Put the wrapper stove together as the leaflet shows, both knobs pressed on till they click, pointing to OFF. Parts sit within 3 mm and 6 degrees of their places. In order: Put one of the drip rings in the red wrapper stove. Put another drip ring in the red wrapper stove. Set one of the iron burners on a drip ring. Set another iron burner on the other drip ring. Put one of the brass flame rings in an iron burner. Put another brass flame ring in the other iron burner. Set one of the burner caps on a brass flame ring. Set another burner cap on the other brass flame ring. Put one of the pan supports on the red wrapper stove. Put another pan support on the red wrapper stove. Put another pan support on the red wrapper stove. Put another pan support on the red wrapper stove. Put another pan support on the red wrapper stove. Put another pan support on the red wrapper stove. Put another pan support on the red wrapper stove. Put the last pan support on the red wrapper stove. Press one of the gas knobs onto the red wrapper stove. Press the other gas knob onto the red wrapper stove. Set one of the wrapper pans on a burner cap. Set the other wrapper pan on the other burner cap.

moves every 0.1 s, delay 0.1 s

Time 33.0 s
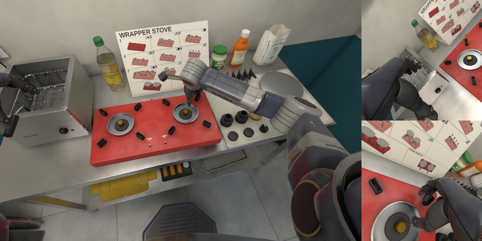C557 R510639368502599487510513599048t515517625i524582626m506578625r490540566l479539559e576592312 L393589318500600500493500400096t515512623i521394624m504394625r487393622l472396602e376581230 E493557

R552503482504486501500e552510460
R558511480504485502500e553511448
R557514479505484502500e549508440
R553514481505485502500e540504440
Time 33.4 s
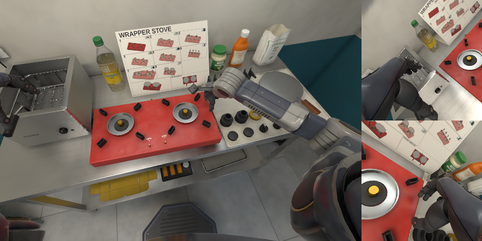C557 R532640361503600494488506599047t515516625i524578626m506578625r490540566l479539559e597595296 L393588318500600500493500400096t515512623i521394624m504394625r487393622l472396602e375581230 E493557

R547514484503488502500e529499448
R534513488502491501500e518497463
R522510492502494500500e510497477
R511505496
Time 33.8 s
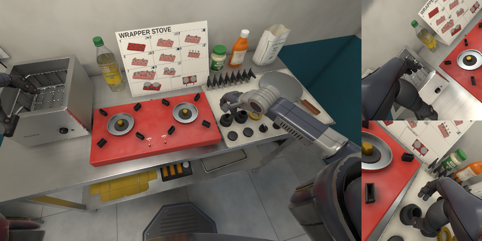C557 R550647355501600500471500596047t515516625i524578626m506578625r490540566l479539559e610596274 L393588318500600500493500400096t515512623i521394624m504394625r487393622l472396602e375581230 E493557

R504501499
hold
hold
R500507499500500501500
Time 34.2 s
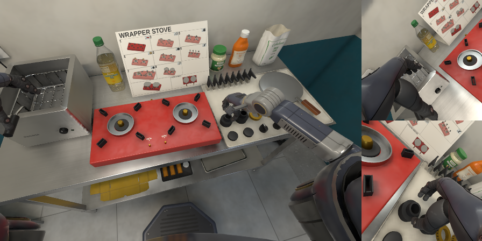C557 R552647355501600500470500595047t515516625i524578626m506578625r490540566l479539559e612595270 L393589318500600500493500400096t515512623i521394624m504394625r487393622l472396602e375581230 E493557

R500514498t500501500i500499500
R500516498t501507499i500496499m500497499
R500514499t500501500i500498500m500498500
R500508500t501508499i500495499m500496499r500500499l500501499
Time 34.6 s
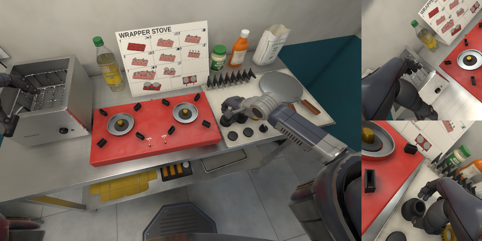C557 R552652355500600500470500595044t515518624i523577626m506578625r490540566l479539559e610598269 L393588318500600500493500400096t515512623i521394624m504394625r487393622l472396602e375581230 E493557

Rt500498500i501500500m500500501r500500501l500501500
Ri500501500
Rt499502500i500497500m500497500r500500501l500500501
Ri500495500m500494499
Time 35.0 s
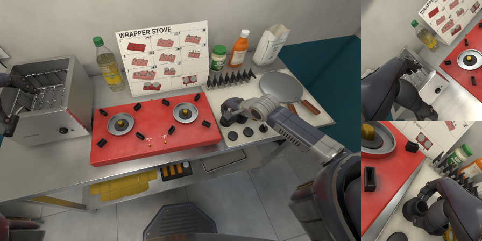C557 R552655355500600500470500595041t515519624i524575625m506576626r490540566l479540559e610599269 L393588318500600500493500400096t515512623i521394624m504394625r487393622l472396602e375581230 E493557

Rt500504500i500495500m500494500
Rt500504500i500495500m500495500
R501500499t500499500i500495500m500496500
Ri500495500m500495500
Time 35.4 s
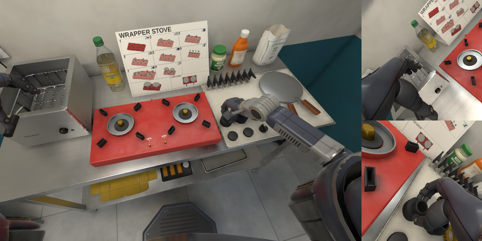C557 R552655355500600500470500595030t515523624i524569625m506569625r490540567l478539560e610599269 L393588318500600500493500400096t515512623i521394624m504394625r487393622l472396602e375581230 E493557

Ri499500500m500495500
Rt501513497i499494498m500495498r500500498l501500499
Rt503528492i498489496m500490495r500500497l501500497
Rt503530491i499487496m500490495r500500497
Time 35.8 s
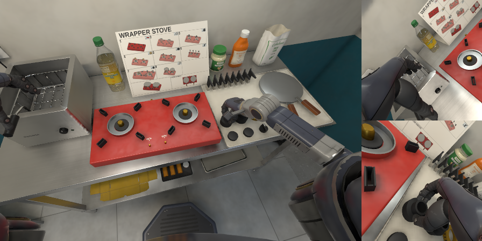C557 R552655355500600500470500595029t515522624i523567625m506566625r490540566l479539560e610599269 L393589318500600500493500400096t515512623i521394624m504394625r487393622l472396602e375581230 E493557

R500499499t502525493i499489497r500500497l501500497
Ri499488497r500500497l500500498
R500497499m499489496r500500497l500500498
R500490499r500500497l500500498
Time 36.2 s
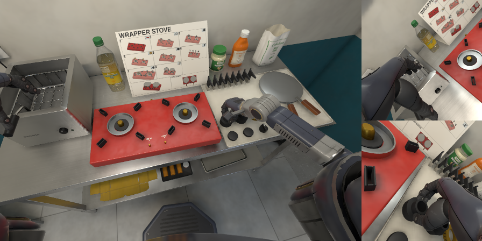C557 R552655355500600500470500595026t515525624i524566625m507566625r490540562l479539556e610599269 L393588318500600500493500400096t515512623i521394624m504394625r487393622l472396602e375581230 E493557

R500481499t503526491i498486496m499488495r500500497l500501498
R500478499t503529490i497484495m499486494l500501498
R500479499t504533487i497483494m499485493r500501498l500501498
R500486499t504534487i497482494m500484493r500501498l500501498
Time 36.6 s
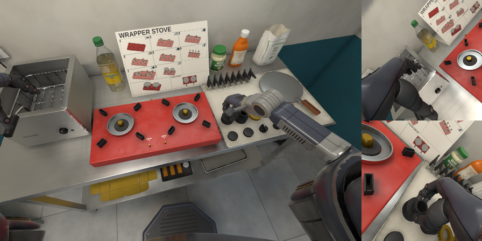C557 R552648354500600500470500595026t515526624i524566625m506566625r490540559l479540553e611596269 L393588318500600500493500400096t515512623i521394624m504394625r487393622l472396602e375581230 E493557

Re502495504
R500498499r499501499l500501499
hold
R499497499
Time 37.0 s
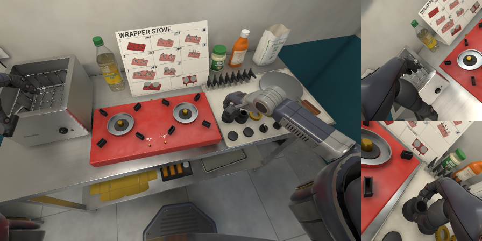C557 R552646355500600500470500595025t515526624i524566625m507566625r490541557l478541551e612594270 L393588318500600500493500400096t515512623i521394624m504394625r487393622l472396602e375581230 E493557

R493490498t504534486r500502499
R484482497500499500500
R471474495500497500500
R459471494500496500500e491493531
